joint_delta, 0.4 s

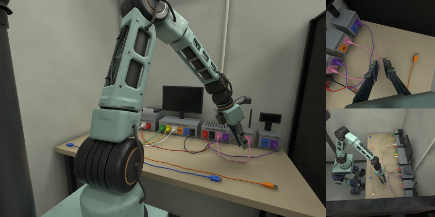R joints -4 16 -32 114 -13 27 41, 493 -283 99, 29 -41 -87, -82 -57 -1, 19. Torso joints 264. Base. Camera -218 -215 363, 91 37 -19, 38 -92 2

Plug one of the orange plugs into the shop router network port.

R425517381520441553725500 B500500500
